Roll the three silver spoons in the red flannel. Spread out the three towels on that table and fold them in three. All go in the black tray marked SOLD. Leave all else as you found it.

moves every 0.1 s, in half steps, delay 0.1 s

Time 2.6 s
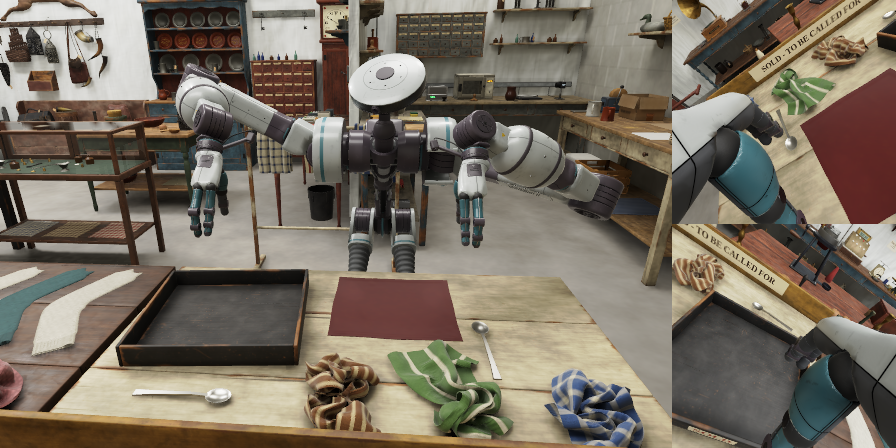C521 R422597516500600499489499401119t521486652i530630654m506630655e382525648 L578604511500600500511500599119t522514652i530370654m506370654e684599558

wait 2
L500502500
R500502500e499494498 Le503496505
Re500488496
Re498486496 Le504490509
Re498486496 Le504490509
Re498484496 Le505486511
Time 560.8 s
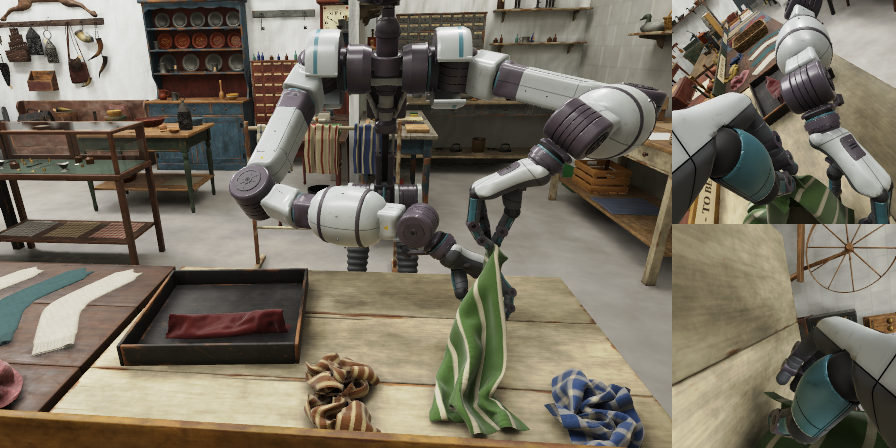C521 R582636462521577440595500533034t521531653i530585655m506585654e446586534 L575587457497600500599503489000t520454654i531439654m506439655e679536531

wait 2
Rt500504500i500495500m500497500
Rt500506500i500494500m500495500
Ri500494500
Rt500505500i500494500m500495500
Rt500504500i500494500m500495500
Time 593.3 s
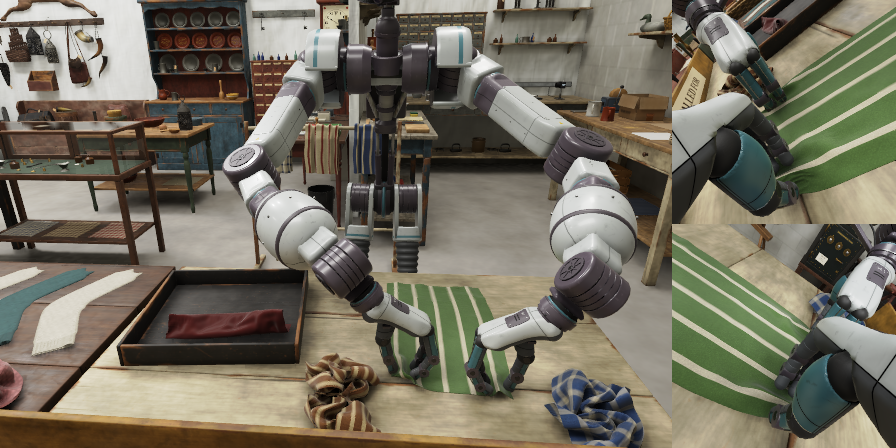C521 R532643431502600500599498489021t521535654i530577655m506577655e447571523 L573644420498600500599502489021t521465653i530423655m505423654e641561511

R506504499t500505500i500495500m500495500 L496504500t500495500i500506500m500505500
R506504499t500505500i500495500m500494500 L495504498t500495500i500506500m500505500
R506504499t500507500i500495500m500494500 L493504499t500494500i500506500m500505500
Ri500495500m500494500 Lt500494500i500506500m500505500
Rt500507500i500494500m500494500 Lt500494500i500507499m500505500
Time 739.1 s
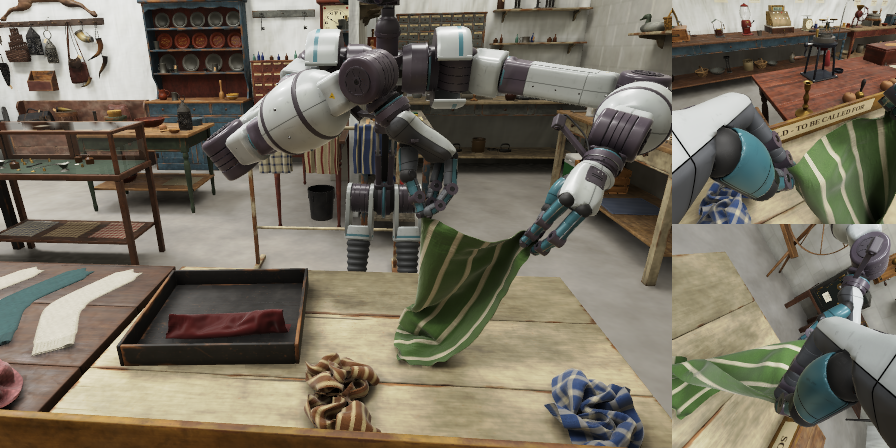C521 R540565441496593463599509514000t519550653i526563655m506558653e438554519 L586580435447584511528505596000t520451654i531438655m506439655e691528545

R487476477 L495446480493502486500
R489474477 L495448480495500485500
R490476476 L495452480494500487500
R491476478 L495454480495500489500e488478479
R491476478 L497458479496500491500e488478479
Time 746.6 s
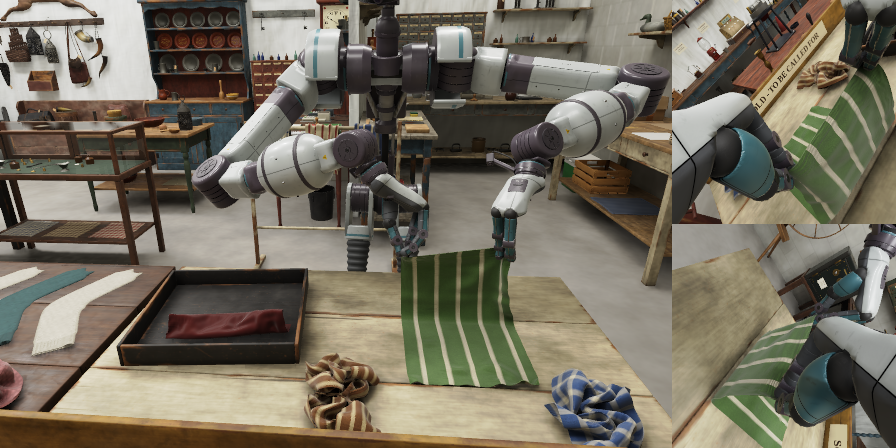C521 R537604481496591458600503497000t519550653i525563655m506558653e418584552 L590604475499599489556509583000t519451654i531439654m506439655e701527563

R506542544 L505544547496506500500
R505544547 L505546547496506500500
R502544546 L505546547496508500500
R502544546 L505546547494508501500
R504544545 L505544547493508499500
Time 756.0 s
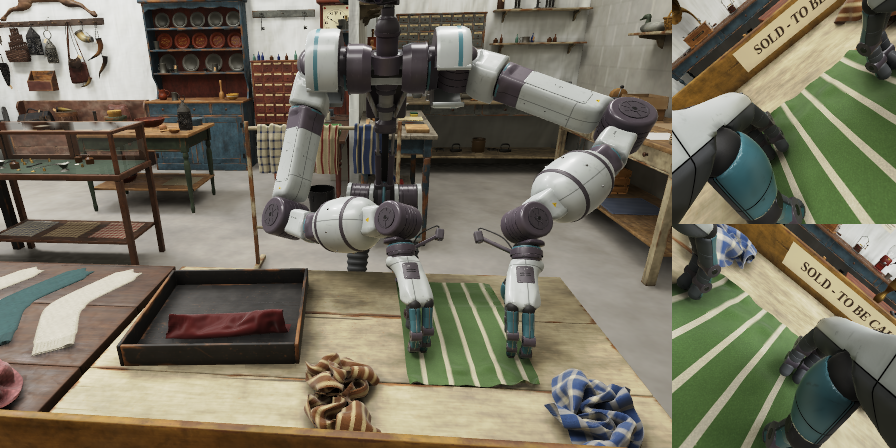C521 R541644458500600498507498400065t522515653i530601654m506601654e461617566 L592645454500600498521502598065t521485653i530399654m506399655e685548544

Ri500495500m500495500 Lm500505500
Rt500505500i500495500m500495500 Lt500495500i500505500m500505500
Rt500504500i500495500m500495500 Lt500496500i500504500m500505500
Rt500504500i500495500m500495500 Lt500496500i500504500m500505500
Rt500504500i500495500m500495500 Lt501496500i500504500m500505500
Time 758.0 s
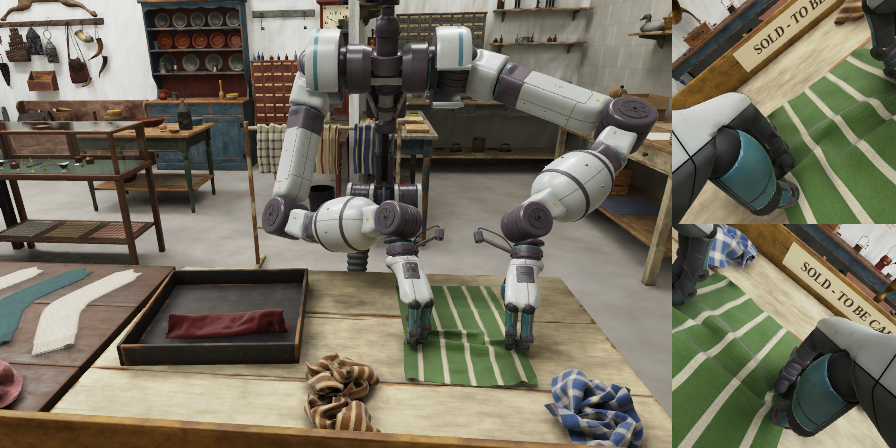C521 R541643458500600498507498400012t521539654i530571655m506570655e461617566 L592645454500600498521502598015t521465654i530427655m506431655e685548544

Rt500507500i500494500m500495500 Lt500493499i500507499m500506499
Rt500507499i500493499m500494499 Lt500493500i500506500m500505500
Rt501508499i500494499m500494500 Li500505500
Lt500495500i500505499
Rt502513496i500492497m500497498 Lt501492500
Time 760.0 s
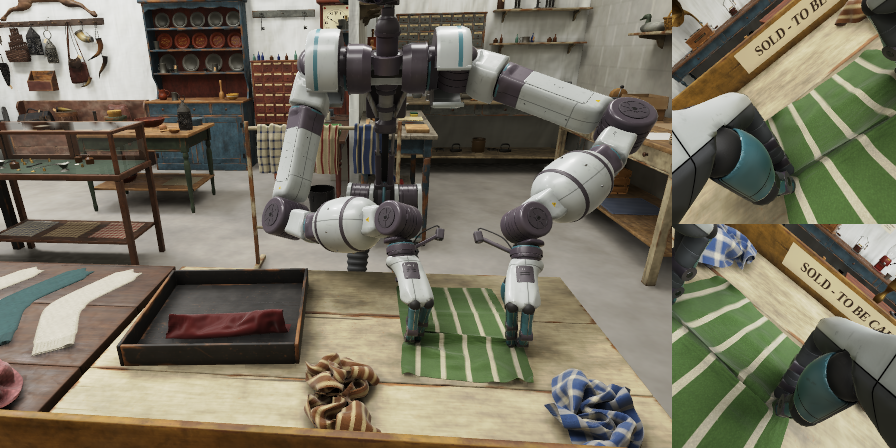C521 R541643458500600497507497400000t517547654i526564655m505563655e461617566 L592644453499600495521505598000t519455654i526438654m506440654e686548545

L505502502482500504500t502508499i503486501m500483501
Lt501512500i502482500m500486500
L499500498t501514501i502480500m500486501
L497500495t500513501i501491500
L499502494t500510501i500498500
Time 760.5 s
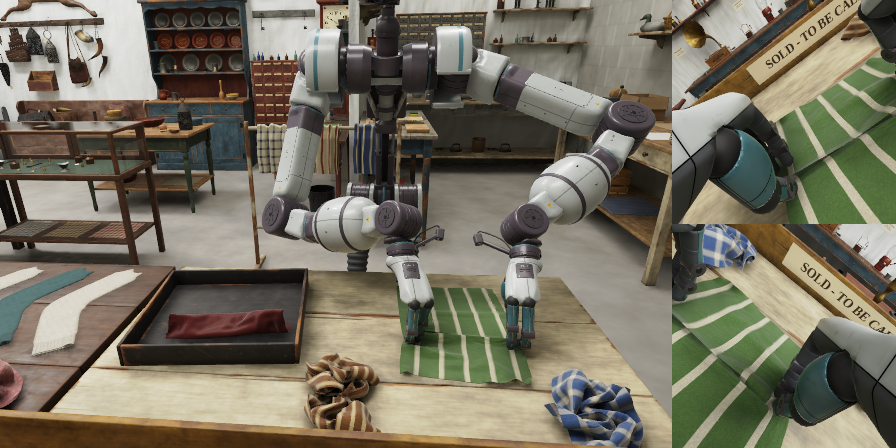C521 R541643458500600497507497400000t517547654i526564655m505563655e461617566 L592644453497599483520517596019t522461653i530421655m506424654e688551550

L499502494t500508500
L498502492
L498502492
Lt500503501
L501504497t500501501
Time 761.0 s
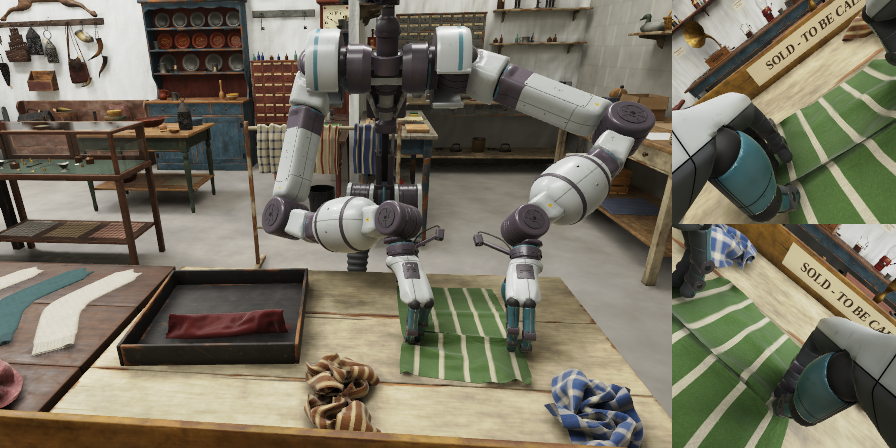C521 R541643458500600497507497400000t517547654i526564655m505563655e461617566 L592644452497599483520517596031t521469653i530419655m506418655e687551549

L501504497t500499501
Lt501498501
Lt501497501
Lt501497500
L501506497504500498500t500497500
L500508496512500497500t500497500
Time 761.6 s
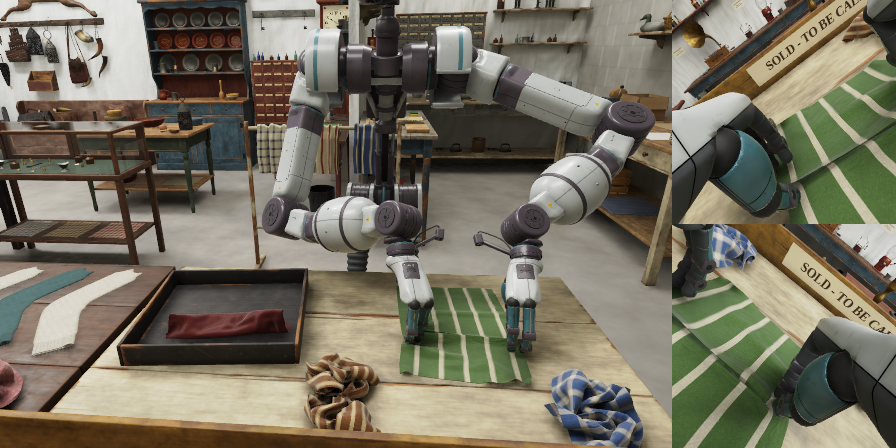C521 R541643458500600497507497400000t517547654i526564655m505563655e461617566 L592643451497599484520517596029t521468654i530419655m506418655e687551548

L499506494518500496500
L499506494521500497500t500498500
L499506494519500498500e488484470
L499506494514500497500
L501504497508500498500
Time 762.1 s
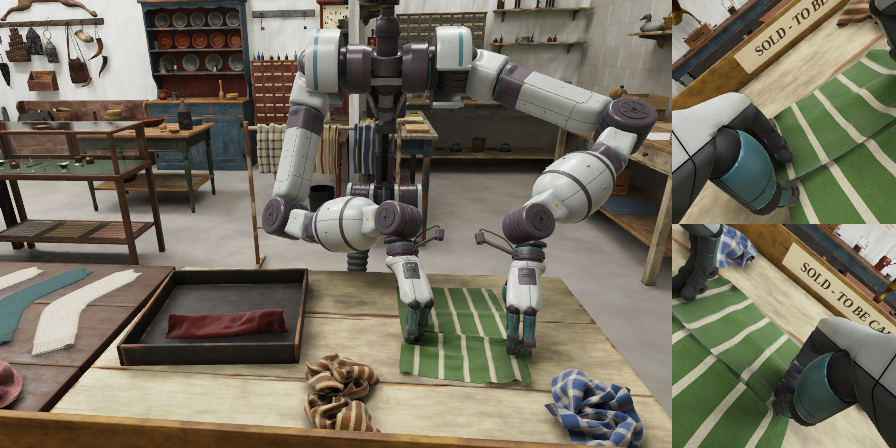C521 R541643458500600497507497400000t517547654i526564655m505563655e460617566 L592645451500600499521501598026t521465654i530419655m506418655e684548542

Lt500500499
L502502499
hold
hold
L501502502i500502500m500502500
L502502504t500496501i500505500m500505500
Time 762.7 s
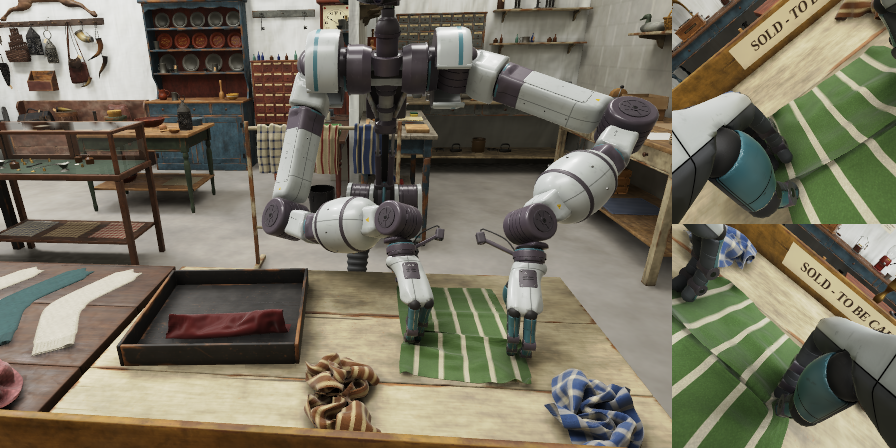C521 R541643458500600497507497400000t517547654i526564655m505563655e461617566 L592645451500600502521498598026t521465653i530419655m506418655e684547541

L503502505m500505500
L501502506t500496500i500506500m500505500
L501502506t500495500i500506500m500505500
L501502506t500495500i500506500m500505500
L501502506i500506500m500506500
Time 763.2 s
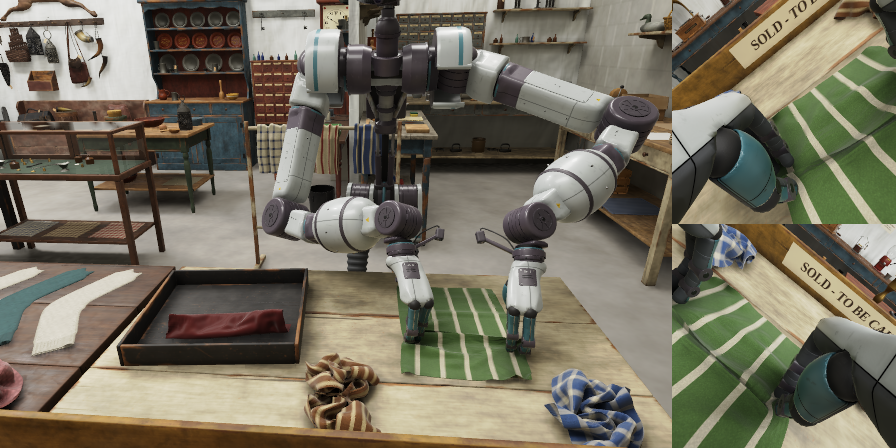C521 R541643458500600497507497400000t517547654i526564655m505563655e461617566 L592645452500600502521498598013t522460653i530426655m506426655e684547542

L501502506t500495500i500506500m500506500
Lt500494500i500507500m500506500
L501504502i500507499m500506499
L501504502t499494500i500508499m500506500
Lt499493500m500506500
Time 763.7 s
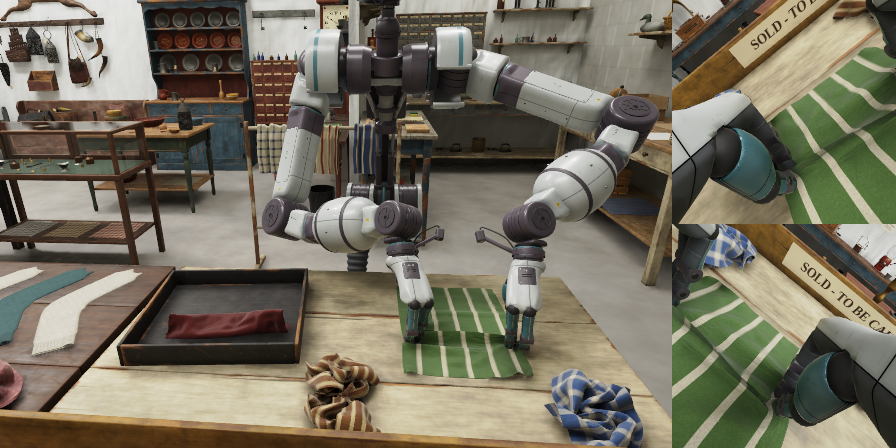C521 R541643458500600497507497400000t517547654i526564655m505563655e461617566 L592645454500600502521498598000t522454654i530434655m506434655e685547542

Lt499493499i500504499m500505500
Lt500487496i499510497m500504498
Lt501477492i499517494m501507496
Lt502470488i498522491m501510494
hold
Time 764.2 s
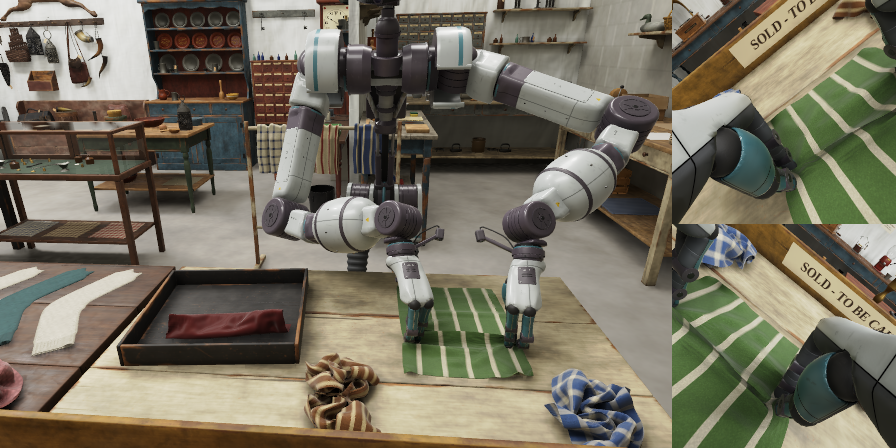C521 R541643458500600497507497400000t517547654i526564655m505563655e461617566 L592645454500600502521498598000t522452655i531435656m506437655e685547542

Li496519492
Li491515494m501508496
hold
hold
Li495517493
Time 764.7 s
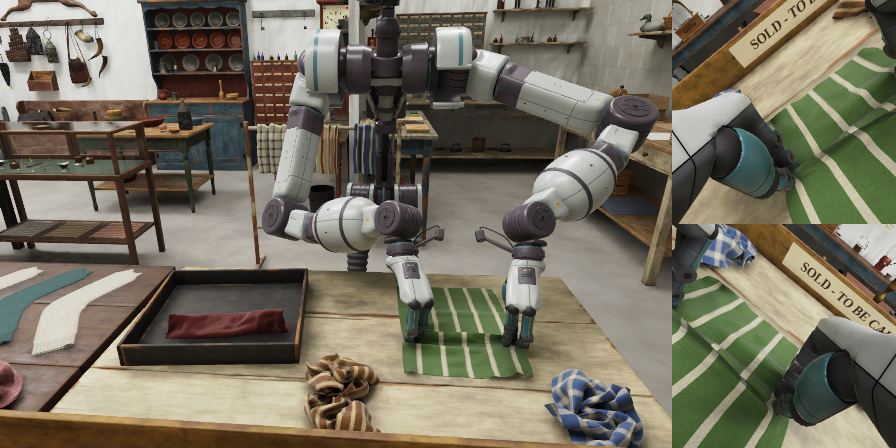C521 R541643458500600497507497400000t517547654i526564655m505563655e461617566 L592645454500600502521498598000t520451654i532438655m506438654e685547542

hold
R500498500 L502498499
R500490500 L503490501
R501480502 L501480502i499518492
R501472502502500499500 L499472503498500501500
R502470504e498490487 L497470504i500519492
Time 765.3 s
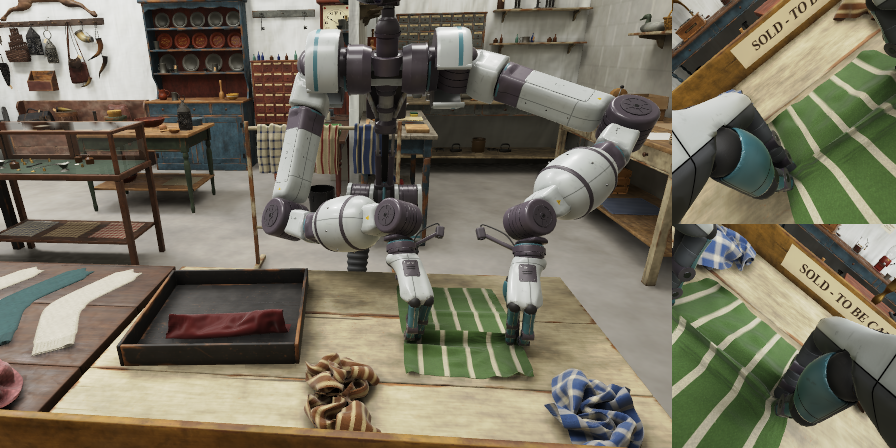C521 R541641458500600497507497400000t517547654i526564655m505563655e460617566 L593643454501600502521498598000t519451654i529436655m506438654e686546543

R502468504 L500470504497500499500
R500470504503500501500 L500470504
R500474504 L498472505
R502476504 L499474503498500501500
R501478502 L499480503
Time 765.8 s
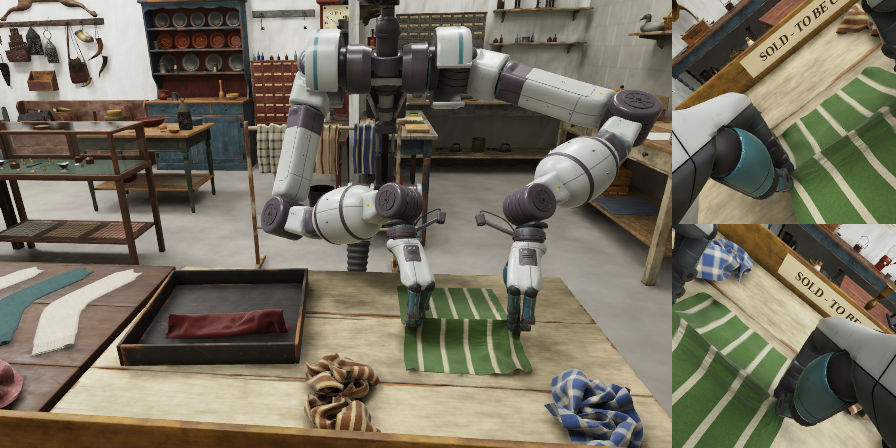C521 R541633459500600499507499400000t517547654i526564655m505563655e461615563 L592634455501600500521500598000t518451654i526436655m506437655e688543545

R500486500503500501500 L501488502
hold
hold
L500502500
hold
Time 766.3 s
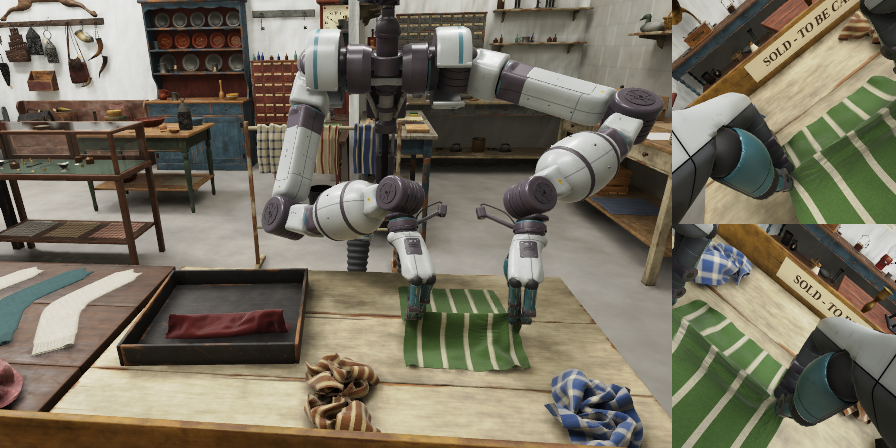C521 R541630459500600500507500400000t517547654i526564655m505563655e461615561 L592631455500600500521500598000t518451654i526436655m506437655e688542546

hold
R500488504 L500490504
R499478507 L499478507e505484502
R498468510 L498468510
R499466512 L497464512
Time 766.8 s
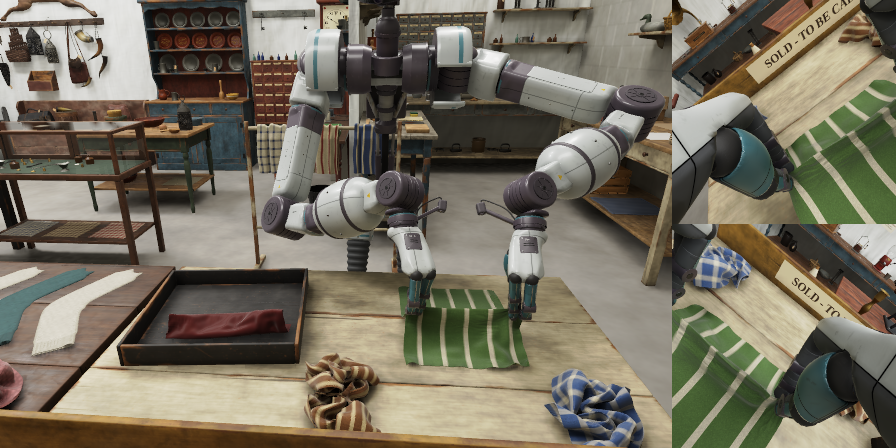C521 R541627460500600500507500400000t517547654i526564655m505563655e461614561 L592629456500600500521500598000t518451654i526436655m506437655e689540546

R499462512 L500462513
R500458513500500500500 L500458513
R500454513e494488483 L500454513
R500452513e482478471 L498452514
R497450512e474468464 L498452514
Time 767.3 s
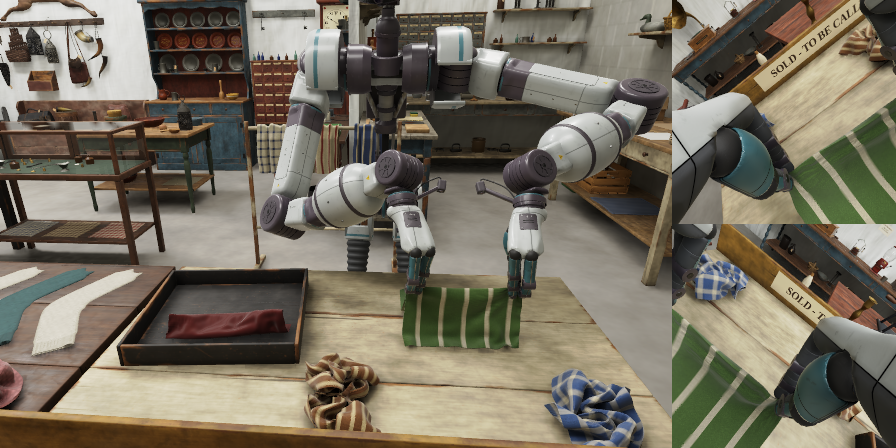C521 R541615464500600499507499400000t517547654i526564655m505563655e461613558 L592616460500600499521501598000t518451654i526436655m506437655e692536548

R497452512e481474469 L498452514
R497450512e495482476 L497450512
R498452514e504488480 L497452512
R498452510e506486481 L497450512
R497452508e506486479 L497454512
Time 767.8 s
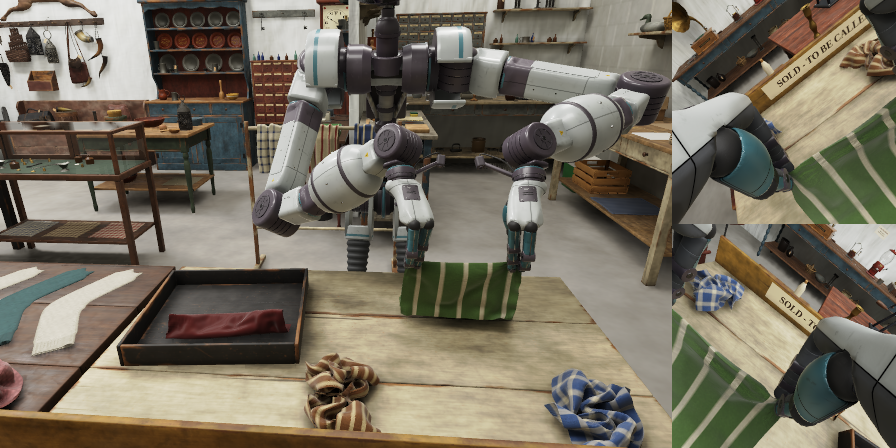C521 R541602468500600499507499400000t517547654i526564655m505563655e457607551 L591603464500600499521501598000t518451654i526436655m506437655e694531551

R495454509e506486479 L495456509
R495460507e505488482 L495460507
R495458504e505486482 L494458505
R493460503e505484482 L492460506
R489460505e498484481 L489460505
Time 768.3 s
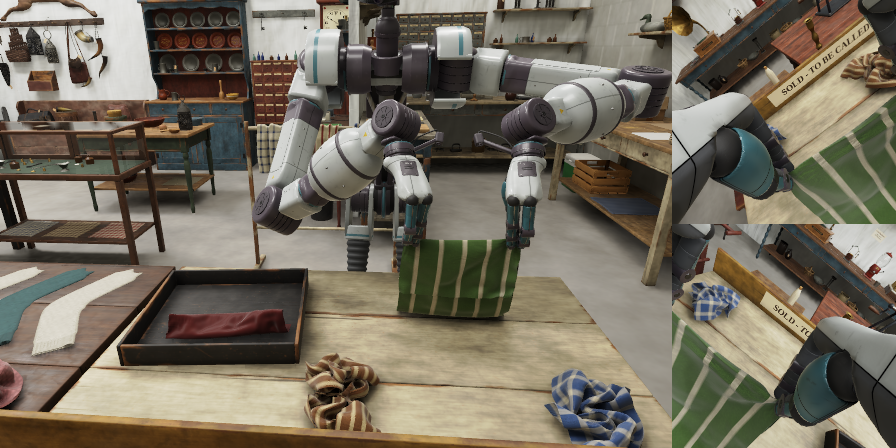C521 R539590470500600499507499400000t517547654i526564655m505563655e458603546 L590591466500600499521501598000t518451654i526436655m506437655e695527552

R487460504e481472474 L487460504
R484458503e467460469 L484458503
R482458504e474466475 L482458504
R480460505e487478482 L480460505
R480462505 L480462505
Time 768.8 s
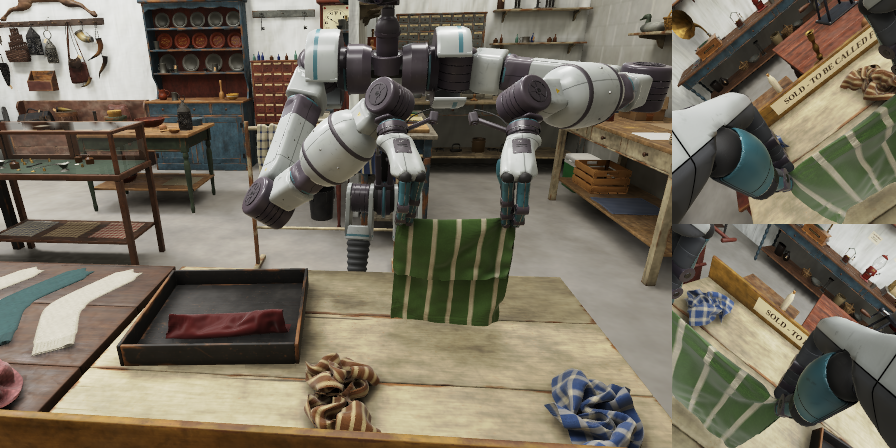C521 R535579471500600500507500400000t517547654i526564655m505563655e453596540 L586580467500600499521500598000t518451654i526436655m506437655e694524550

R481460502 L480460505
R481464502e478470482 L479462503
R479466503e460456477 L479466503
R479466503e454450478 L479468503
R482470504e456450479 L482472504
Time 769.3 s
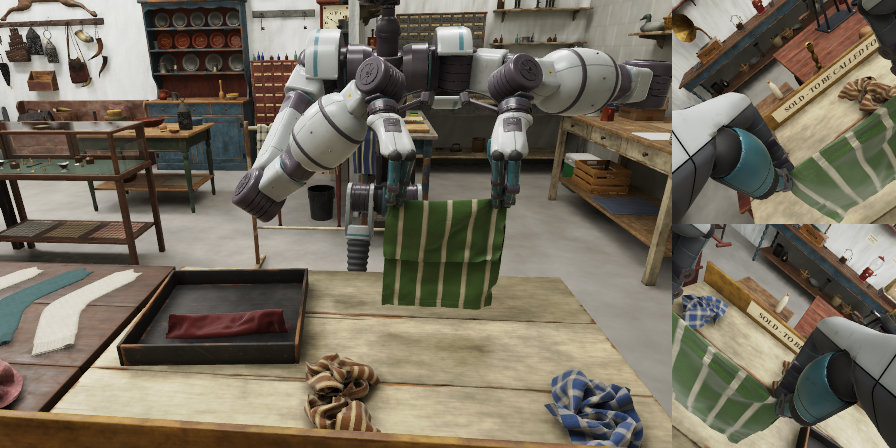C521 R530569472500600499507500400000t517547654i526564655m505563655e448588535 L581570469500600499521500598000t518451654i526436655m506437655e692522545

R486474503e458452483 L485474505
R487478502e464460486 L488478503
R492480502e475470490 L492480502
R495490503e487484495 L496490500
hold
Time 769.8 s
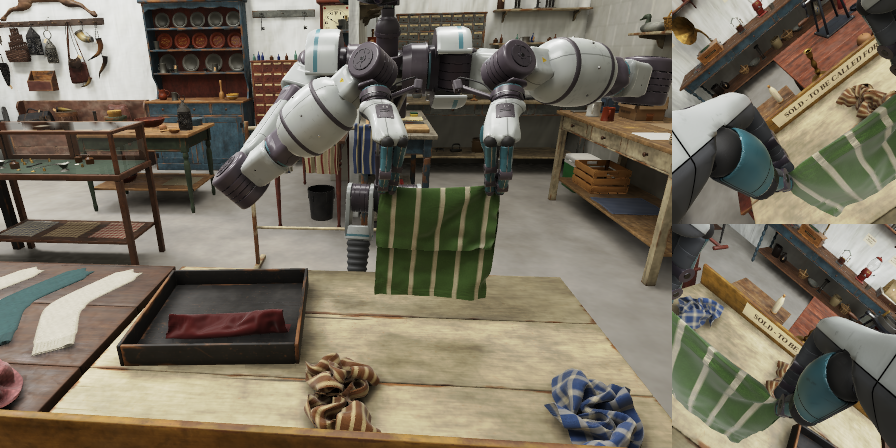C521 R526563473500600500507500400000t517547654i526564655m505563655e438577531 L577564470501600500521500598000t518451654i526436655m506437655e690520542

L500500500
hold
hold
hold
hold
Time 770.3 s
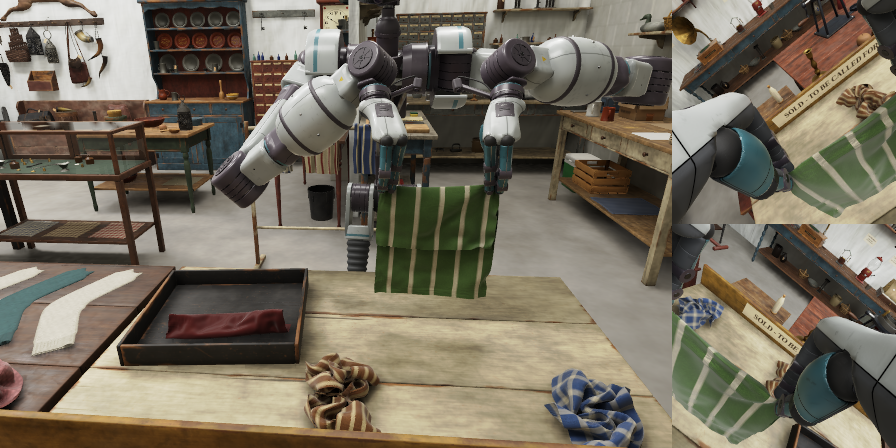C521 R526562473500600500507500400000t517547654i526564655m505563655e437576531 L577564470501600500521500598000t518451654i526436655m506437655e689520541

hold
hold
hold
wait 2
R488500499e484492503 L489500501
R478500500e465482506 L477500502
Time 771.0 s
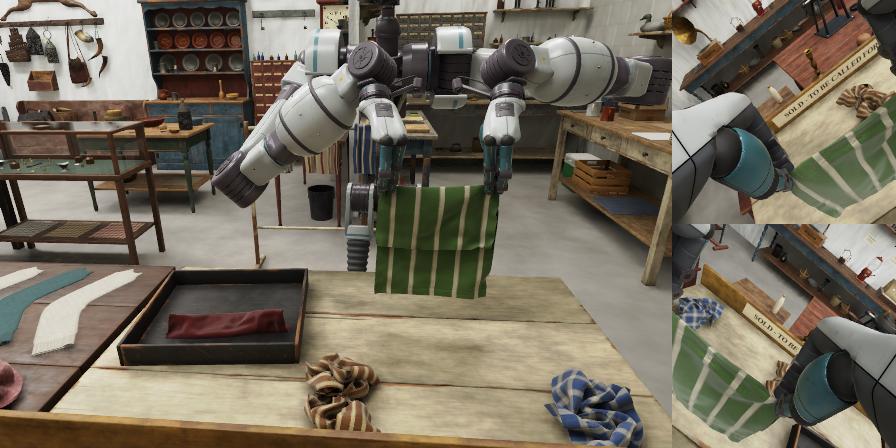C521 R526562473500600500507500400000t517547654i526564655m505563655e437576531 L577564470501600500521500598000t518451654i526436655m506437655e689520541

R468498502e451470508 L468498502
R466500503e444464512 L466498503
R463498502e438458514 L464498504500498500500
R461498501e435456518 L462500505e475496468
R459500502500498500500e437458522 L460500504
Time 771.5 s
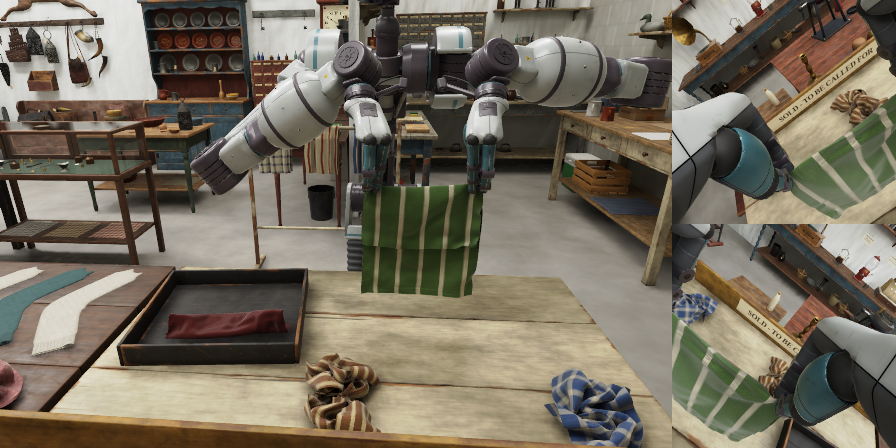C521 R517562474499600500507500400000t517547654i526564655m505563655e424568534 L568563471500600500520500598000t518451654i526436655m506437655e684520535

R457498503e446472526 L457498503
R454498502e456488528 L455500504
R453498503 L453498505500498500500
R452498501 L451498504
R450498502502498499500 L451498504
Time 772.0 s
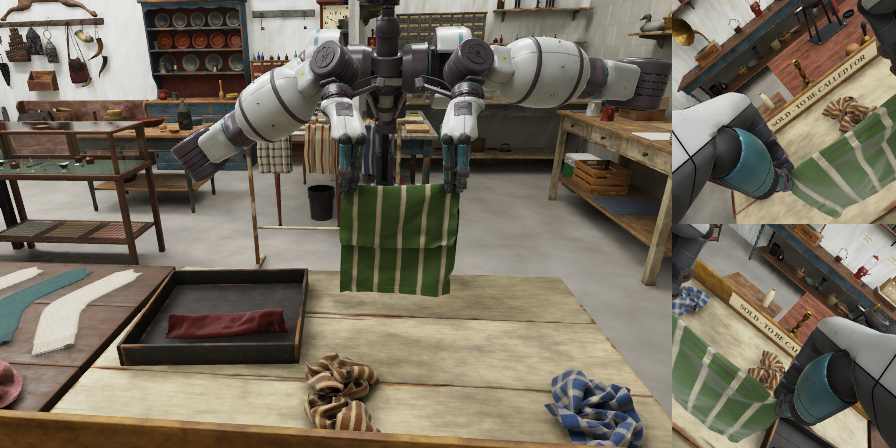C521 R506562475500600499508499400000t517547654i526564655m505563655e411562541 L556563472500600500519500598000t518451654i526436655m506437655e676521525

R448500503 L449498505
R448500503 L447498506e455498462
R446498504 L447498506500498500500e455496462
R446498504 L446498504e453498463
R447502506500498500500 L446502504e451502464
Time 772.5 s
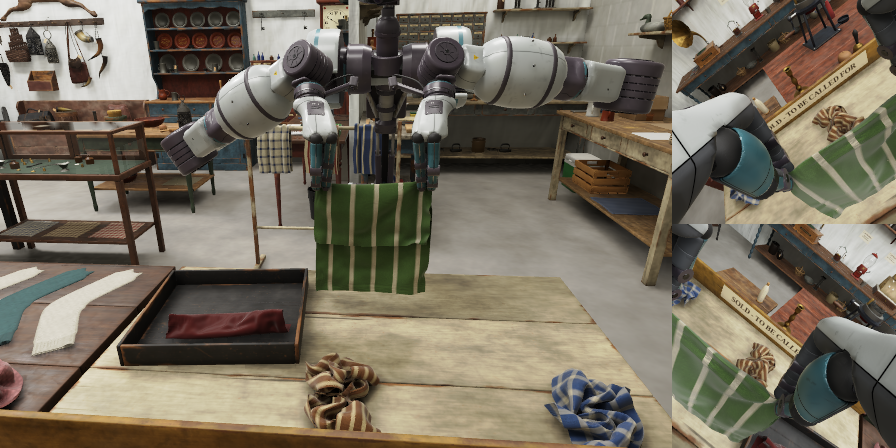C521 R491561476500600500509500400000t517547654i526564655m505563655e400560551 L542563473500600500518500598000t518451654i526436655m506437655e664521514

R446498504 L446498504e449500465
R446498504 L447498506e448500467
R446498504 L445498507e448500467
R449498505 L447500506498498501500e448500470
R449502505500498500500 L447502506e447502473
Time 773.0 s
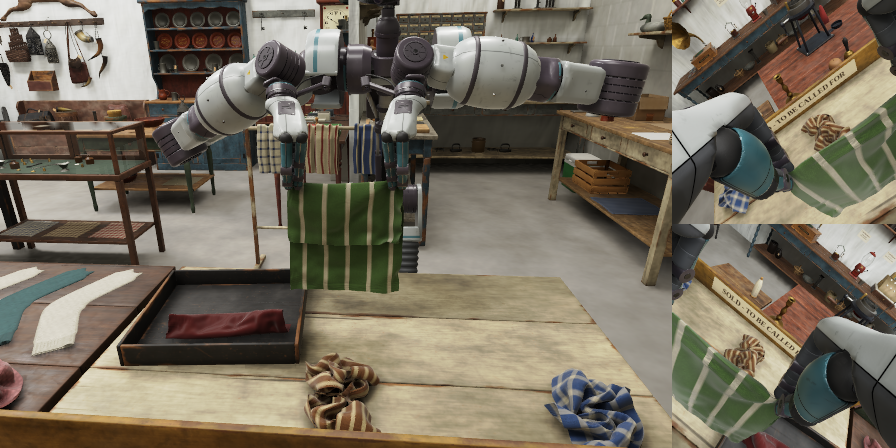C521 R478561477500600500510500400000t517547654i526564655m505563655e390557563 L529562475500600500518500598000t518451654i526436655m506437655e650521505

R446498504 L447498506e445500473
R443500506e474494546 L445500507e443500474
R441502506e475496550 L441502506e439500474
R438500506 L436498506500498500500e434498474
R434500505500498500500 L433500508e431498476
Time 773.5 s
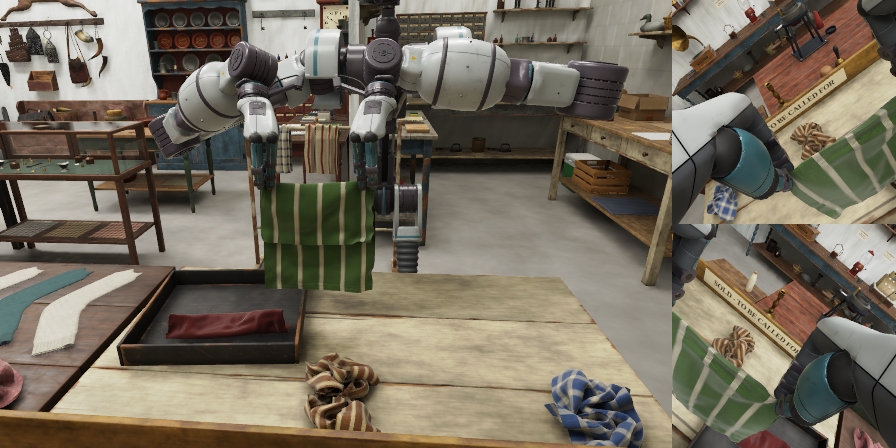C521 R462561478500600500511500401000t517547654i526564655m505563655e383554575 L513562477500600499517501598000t518451654i526436655m506437655e634521498

R431502509 L432502511e429500477
R431500509 L431498509e428498479
R430502507 L431502509e427500482
R431498505500498500500 L431498509498498501500e429498486
R432500506 L433500508e429498488
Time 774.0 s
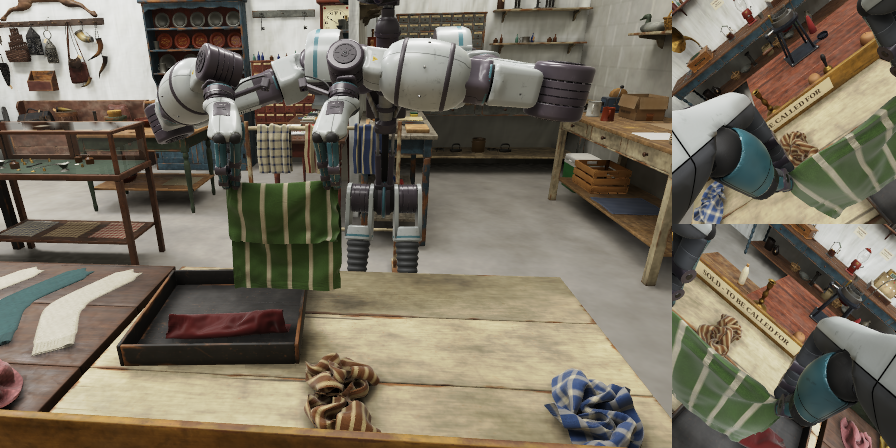C521 R443561480500600500512500401000t517547654i526564655m505563655e375547591 L494562479501600500516500599000t518451654i526435655m506437655e615521492

R435502507 L435502509e433500490
R437502508 L438502510e434500492
R441498506 L440498509e437498495
R445500507 L446500508501498502500e443500497
R452502506500498500500 L452502506e451500499
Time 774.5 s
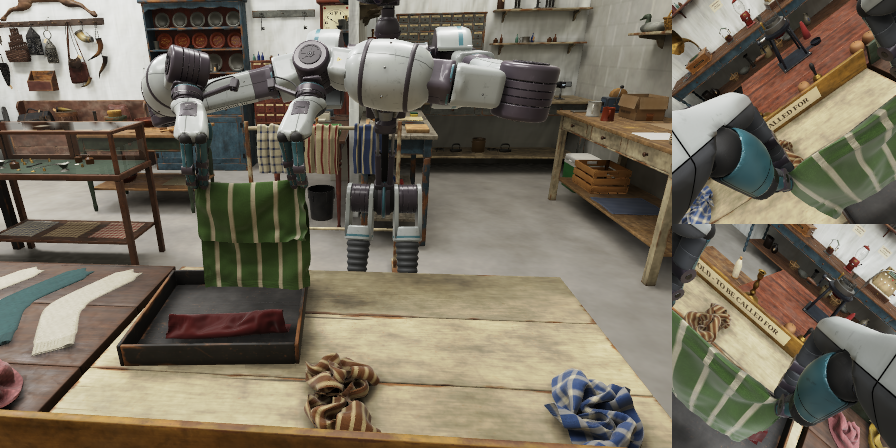C521 R427561482500600500512500401000t517547654i526564655m505563655e369538605 L478563482501600499515501599000t518451654i526435655m506437655e596520490

R457502503 L458502505
R463500502 L464500504
R470502503 L470502503
R477502502 L477502502
R480502501 L481502502
